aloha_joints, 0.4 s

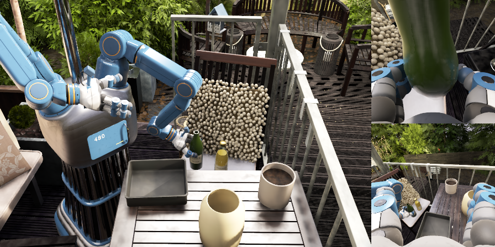R joints 14 12 6 120 76 59 -32, 460 -74 1196, 36 91 -18, 90 -39 -18, 115, tips 0 -72 116, 15 70 117, -15 70 117. L joints 33 96 -19 113 7 -98 97, 300 371 626, 68 53 -50, 61 -79 0, 58, tips 0 41 115, 14 -39 117, -17 -40 117. Torso joints 192. Camera 1256 -507 1751, -61 52 -60, 65 76 0
[0.573, 1.672, -0.337, 1.965, 0.118, -1.713, 1.689, 0.50, 0.000, 0.041, 0.115, 0.014, -0.039, 0.117, -0.017, -0.040, 0.117, 0.243, 0.210, 0.098, 2.101, 1.322, 1.029, -0.562, 1.00, 0.000, -0.072, 0.116, 0.015, 0.070, 0.117, -0.015, 0.070, 0.117, 0.192]

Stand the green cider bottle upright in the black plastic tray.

[0.399, 1.429, -0.442, 2.232, -0.031, -1.707, 1.683, 0.37, 0.000, 0.019, 0.108, 0.015, -0.021, 0.112, -0.014, -0.021, 0.112, 0.245, 0.210, 0.098, 2.103, 1.323, 1.030, -0.566, 1.00, 0.000, -0.072, 0.116, 0.015, 0.070, 0.117, -0.015, 0.070, 0.117, 0.193]
